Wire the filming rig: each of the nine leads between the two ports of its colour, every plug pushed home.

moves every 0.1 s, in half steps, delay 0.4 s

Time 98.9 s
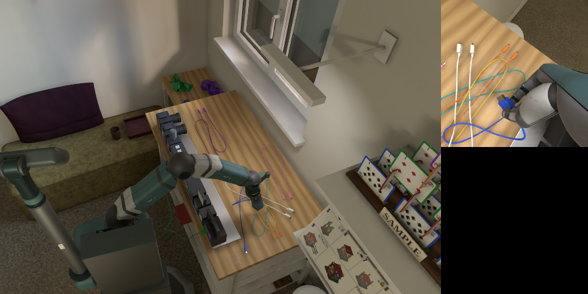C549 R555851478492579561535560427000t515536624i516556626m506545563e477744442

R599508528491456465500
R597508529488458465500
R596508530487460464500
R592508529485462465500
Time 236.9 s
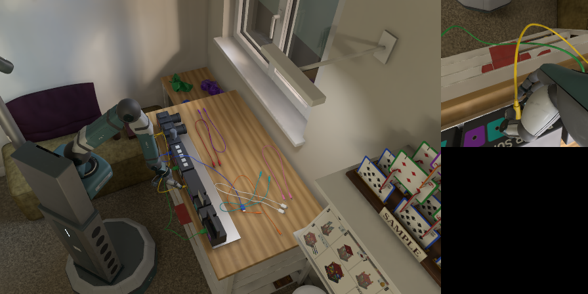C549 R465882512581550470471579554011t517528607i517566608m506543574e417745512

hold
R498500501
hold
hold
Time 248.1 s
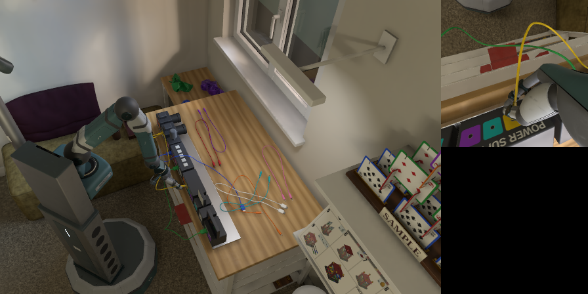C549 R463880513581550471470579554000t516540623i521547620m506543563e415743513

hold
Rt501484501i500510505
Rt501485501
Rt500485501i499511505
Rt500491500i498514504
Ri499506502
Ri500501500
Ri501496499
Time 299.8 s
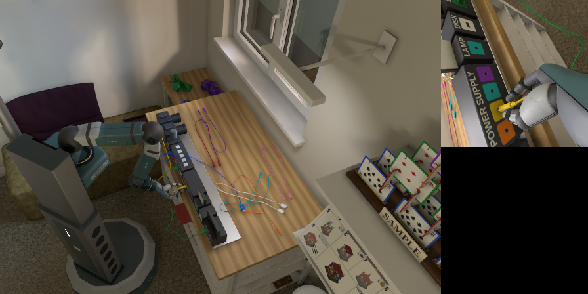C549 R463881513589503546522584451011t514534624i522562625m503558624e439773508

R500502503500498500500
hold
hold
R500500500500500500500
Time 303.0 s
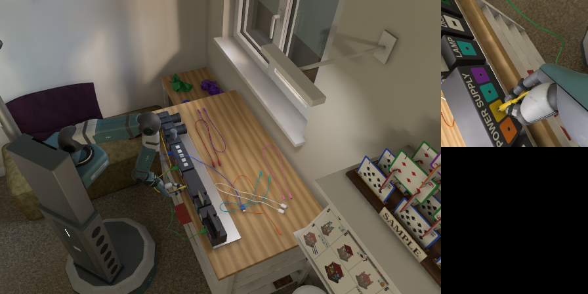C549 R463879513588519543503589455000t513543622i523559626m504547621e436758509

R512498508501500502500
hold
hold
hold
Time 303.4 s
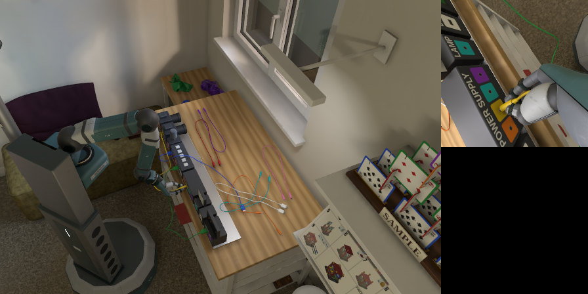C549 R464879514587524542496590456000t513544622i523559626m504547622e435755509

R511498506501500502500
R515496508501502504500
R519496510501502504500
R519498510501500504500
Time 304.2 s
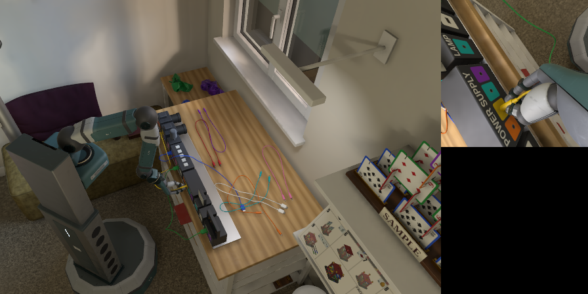C549 R465879514587528541491590458000t513544622i523559626m504548622e434752510

R517500507499498493500
R510502505499496487500
R508502503
R510500505500498494500
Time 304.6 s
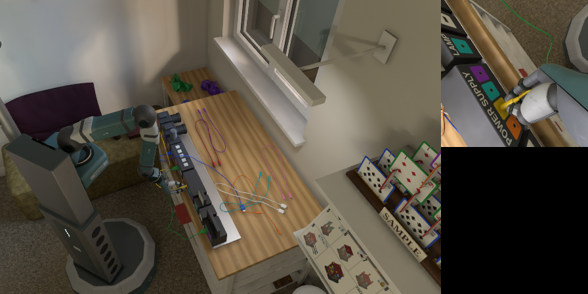C549 R466879515586531540487590458000t512545621i523560626m504549622e434750510

R510500505
hold
R501500502500500500500
hold
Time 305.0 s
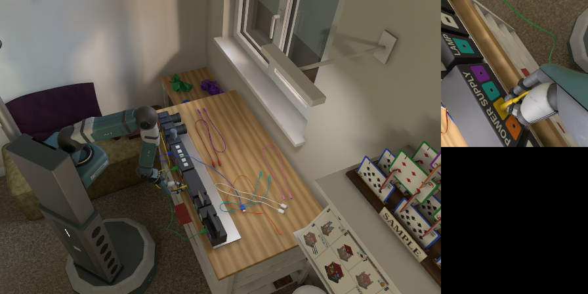C549 R466879515587528541491590458000t512545621i523560626m504549622e434752510

hold
hold
R500500500500500500500
hold
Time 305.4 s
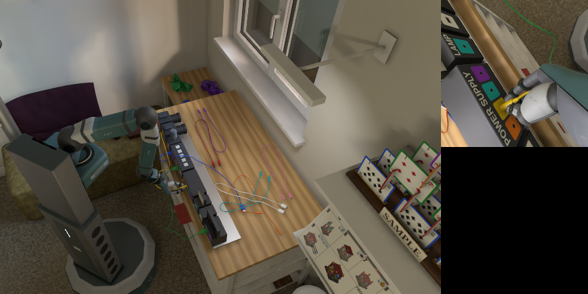C549 R465879514587527541492590458000t512545622i523560626m504549622e434752510

hold
hold
Rt509536478i496468484m501490495
Rt508531482i496470485m501493496
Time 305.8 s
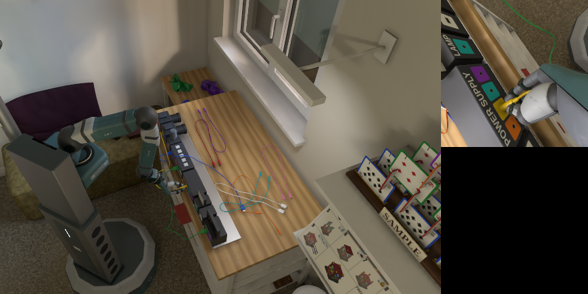C549 R465879514587527541492590458000t512545621i523560626m504549622e434752510

Rt504511495i498486494m500505501
Rt502487502i499503498m499513502
Rt502480503i500509499m500518503
Rt503478502i499510499
Rt501486501i498509500m500509501
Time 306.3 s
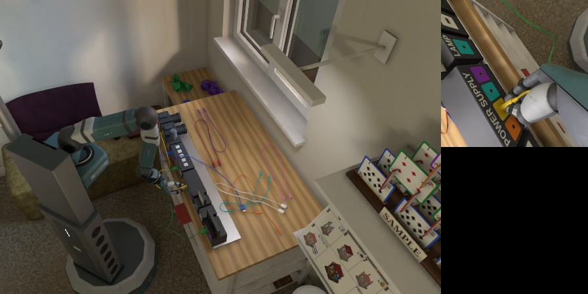C549 R465879514587527541491590458000t513545622i523560627m505549622e434752510

Rt500496500i498503500
Rt500501500i499500500
Ri500498500
hold
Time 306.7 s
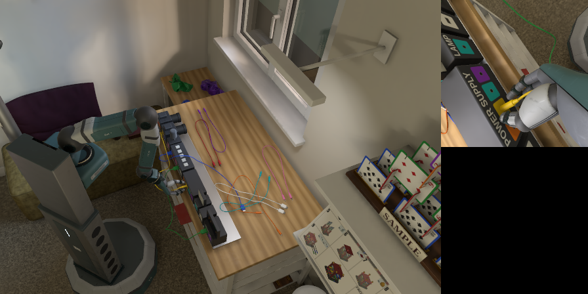C549 R466879514587527541491590458027t515525624i522568625m504566625e434752510

R503498497
R509496495500500497500
R509492486500502497500
R507488475499506498500
R506478468495502504500
R505462466487496509500
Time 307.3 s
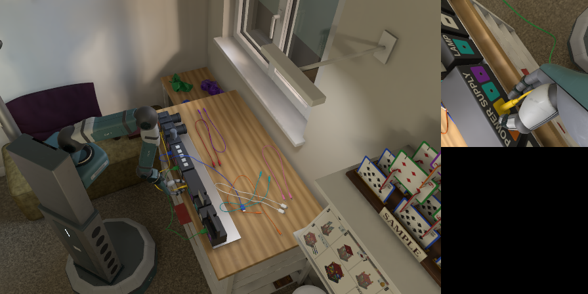C549 R466879514587527541491590458029t515524624i521569625m504569625e434752510

R505444472479484516500
R507430478473474521500
R505424488470464521500
R503422500468454518500
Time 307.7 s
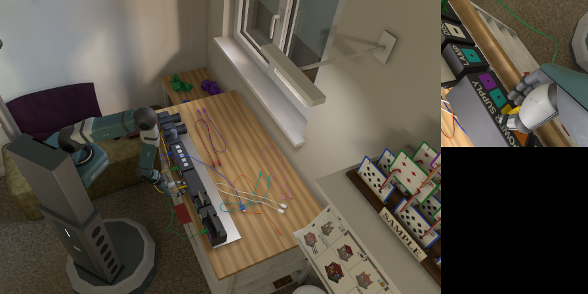C549 R468876510588528538491589456029t515525624i521569625m504569625e434749506

R498428515467444513500
R495434528466438506500
R495436537467434502500
R495438539466432501500
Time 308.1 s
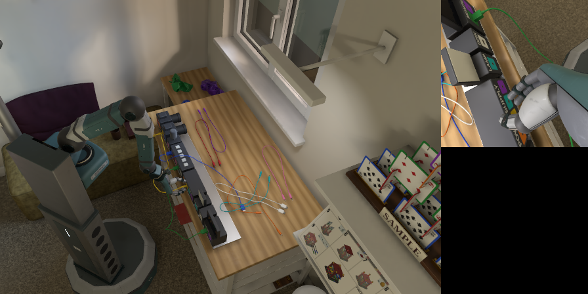C549 R468863505575547546489578439029t515525624i521569625m504569625e423729501

R494440542469434501500
R493444541470438500500
R496454535476448500500
R497470524484464500500
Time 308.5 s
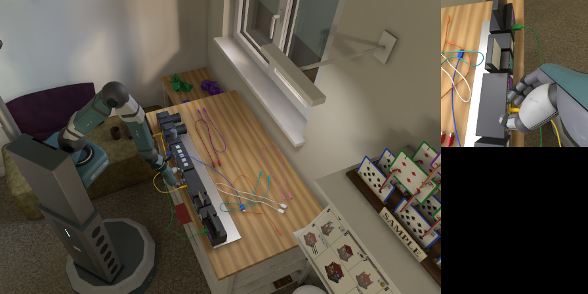C549 R466848510548564560517560422029t515525624i521569625m504569625e409714502

R499484517492480499500
R499494508497492500500
hold
hold
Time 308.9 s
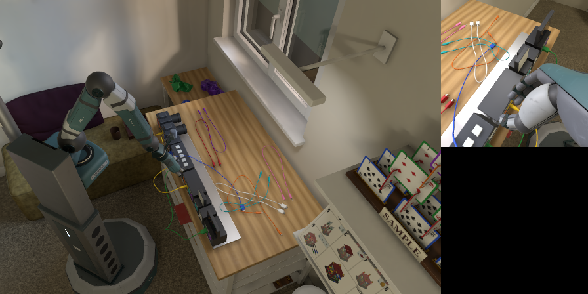C549 R464837518520578560552543426029t515525624i521569625m504569625e398706504

hold
Rt500499500i500503501m500499500
Rt500490502i499512503m500491494
Rt500477502i497525502m501481477
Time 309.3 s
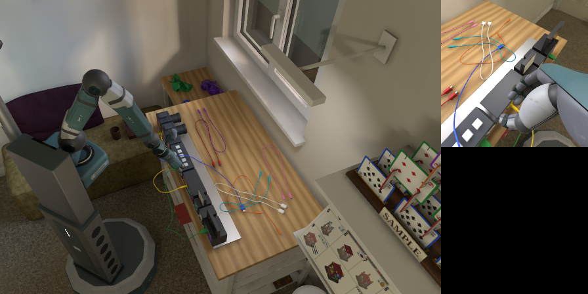C549 R463835520514580558558540430029t515525624i521569625m504569625e396704504

Rt500468499i495530498m502476459
Rt500472497i495524496m501485459
Ri498514496m501494476
Ri498506498m501498491
Ri499502499m500500495
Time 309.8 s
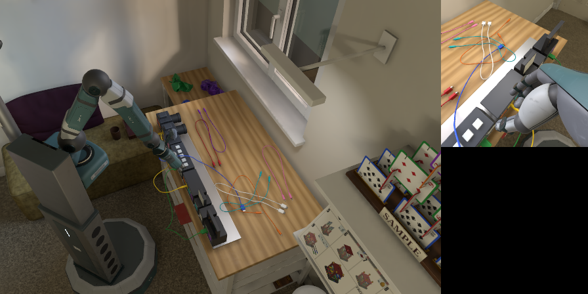C549 R463835520514580558558541430045t515510627i519587628m505554611e396704505

hold
Rm500501497
hold
hold
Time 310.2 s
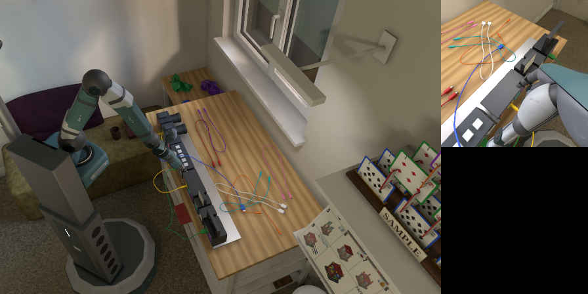C549 R463835520515580558558541430071t515488623i515606624m506543578e396704505

B501500497
B505500488
B510500475
B515500462
B518499451
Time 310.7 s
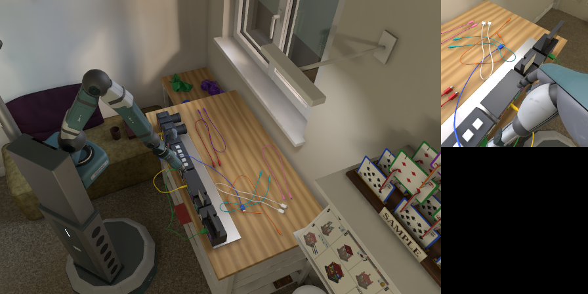C549 R463835520515580558558541430072t515488623i515606623m506544574e396704505

R502500499 B522499441
R500500497 B525498435
B527498429
B529498425
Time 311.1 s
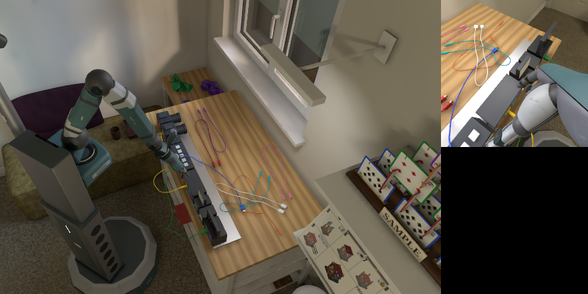C549 R468835514519580557552541425072t515488623i515606623m506544574e399704505

B530498425
B529498424
B528498425
B527498430
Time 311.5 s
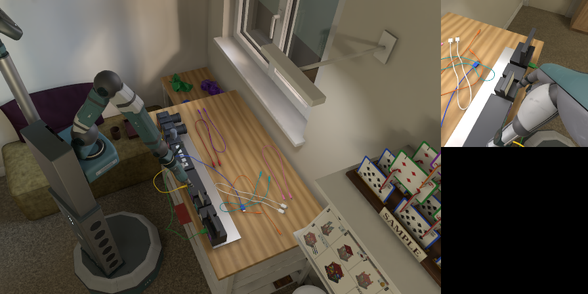C549 R477835498531580551536540416072t515488623i515606623m506544574e406704503

B525498437
B521499445
B517499456
B513499465
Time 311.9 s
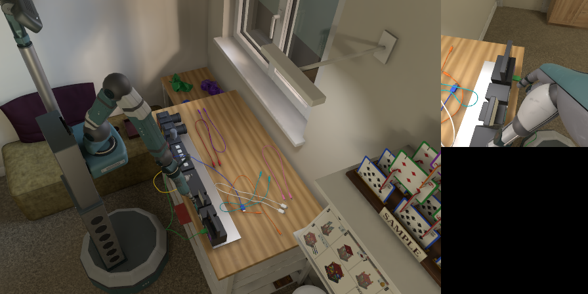C549 R482835479541580543516540410072t515488623i515606623m506544574e415704500

R500500500 B509499476
B504499489
R498500501
hold
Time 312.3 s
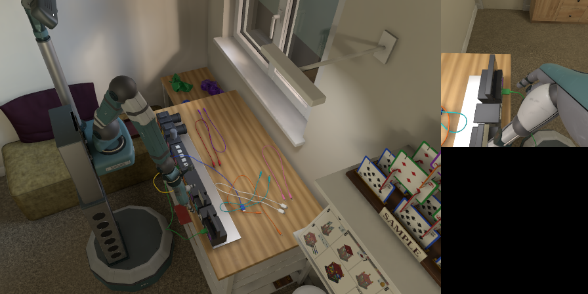C549 R484835466548580536502540409072t515488623i515606623m506544574e421704497

hold
hold
B500500500
hold
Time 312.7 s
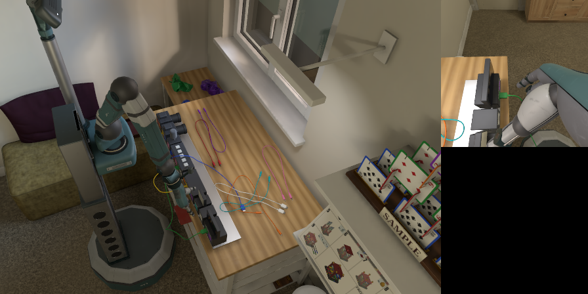C549 R484835463549580535499541409072t515488623i515606623m506544574e423705495

hold
hold
hold
hold
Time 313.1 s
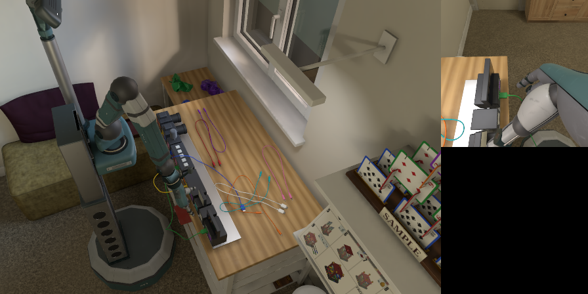C549 R484835463549580535499541409072t515488623i515606623m506544574e423705496

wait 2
R512494511497492500500t500508502i500492502
R528486523496482501500t500516501i500482498
R551480543491468502500t500515500i500483497
R571478563486456502500t500511496i500486490
R587482578484448500500t500508492i501488485
R597490586484448500500t501511483i502489487
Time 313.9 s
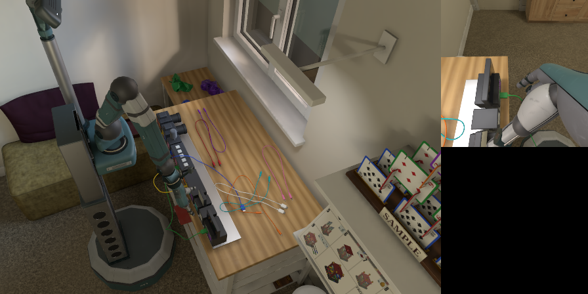C549 R485835464548580535501540408070t515489623i515604624m506544574e423704496

R601496590484448500500t501510486i502490493
R602498592484450500500t501511490i501491498
R602498594486452499500t500511496i500495499
R603498596485452498500t501510499i500495500
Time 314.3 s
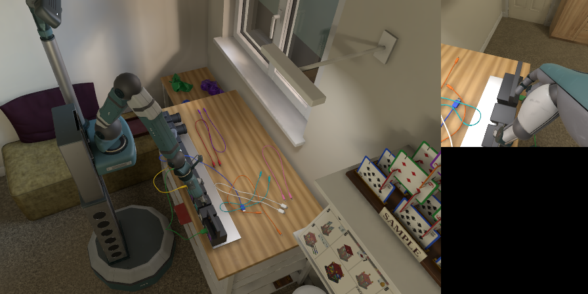C549 R498831476535584540528532409041t515506621i515582615m506544574e426704501

R600500593483454496500t500501499i500499499m500500499
R600500593485456495500t500499500i500498500m500500499
R602500594485456495500t500499500m500500501
R599500594485458495500t500503500m500500501
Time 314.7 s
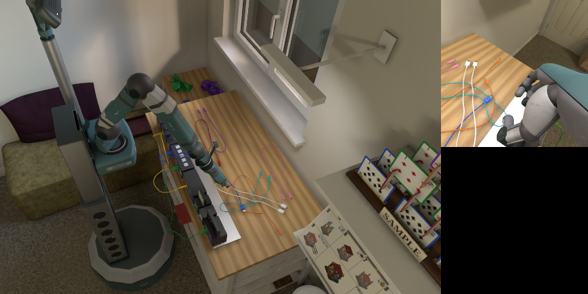C549 R519830494519589541560522423022t517520607i517570608m506544574e436709507

R596502591485460495500t500502500
R591508585485464495500t500502499i500497499m500500499
R576528571489472494500t500502500i500499500m500500499
R557552556492480494500t500502500i500498500
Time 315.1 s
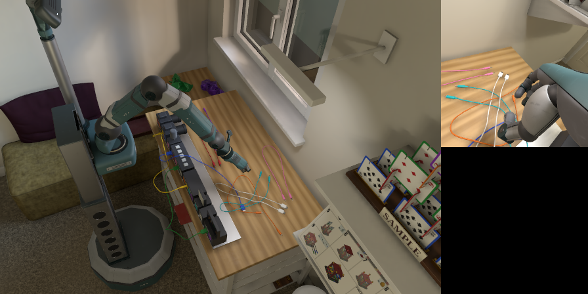C549 R540830513508594534583513446018t517523607i517568607m506544574e447717514

R537576536495486497500t501500500i500501500m500500501
R525594523497492497500t501501500i500501500m500500501
R519602518497494497500
R517602517497494497500
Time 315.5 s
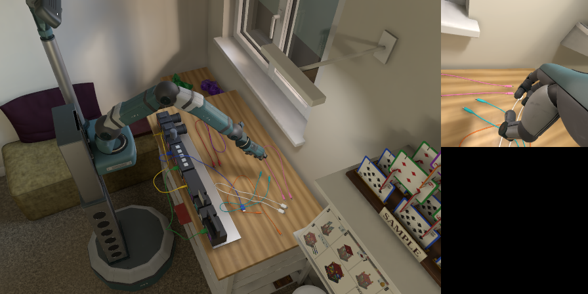C549 R559833530503597525595505469014t517526606i517566607m506543574e458729521

R517600517499496498500
R517602517499496498500
R516598515497494497500
R515590514
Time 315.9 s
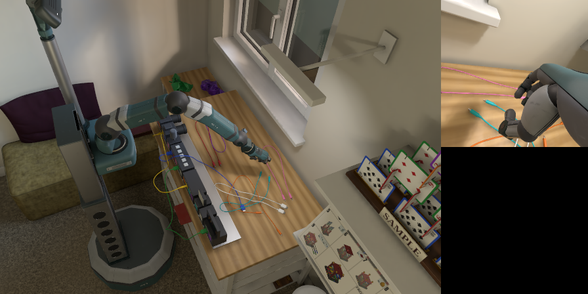C549 R565849536502597522597503476014t518527606i517567607m506543574e466745524

R511566509499498498500
R507544505499498498500
R504520502
hold
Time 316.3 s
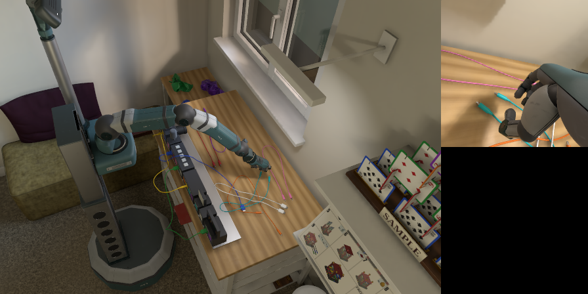C549 R569873540502598520598502481013t518527606i517567607m506543574e472764526

hold
hold
R504508507502502499500
R506518516506504498500
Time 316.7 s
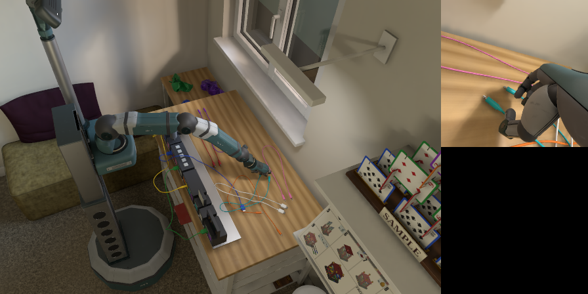C549 R571884542502598520598501482013t518527606i517567607m506543574e473776527

R507530523509506498500
R510534526509508498500
R507536520507506499500
R504532510
